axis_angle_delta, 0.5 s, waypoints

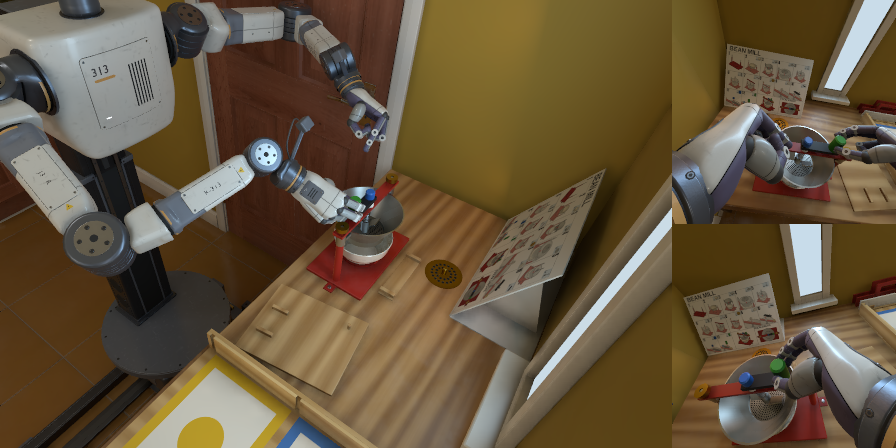R 629 143 1063, 26 72 -64, 94 -35 -1, 21, tips 15 29 125, 24 65 126, 6 64 125, -10 42 56, -22 42 51. L 573 282 1115, 28 -65 -71, -92 -38 -2, 0, tips 21 -44 80, 18 -48 125, 6 -44 74, -10 -40 66, -22 -39 60. Base. Camera 960 -500 1686, -36 63 -69, 83 55 8

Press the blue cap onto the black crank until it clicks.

right position: 0.1 0.0 -0.1; gripper: 3.8; thumb: 0.0 -0.9 0.0; index: 0.0 0.9 0.0; middle: 0.0 1.0 0.0; ring: 0.0 -0.1 0.4; little: 0.1 -0.2 0.5
left position: 0.0 0.0 0.0; rotation: 0.69 -0.31 -0.66 0.1; thumb: 0.0 0.0 0.0; index: -0.1 0.0 0.0; middle: 0.0 0.0 0.0; ring: 0.0 0.0 0.0; little: 0.0 0.0 0.0
base: 0.0 0.0 0.0
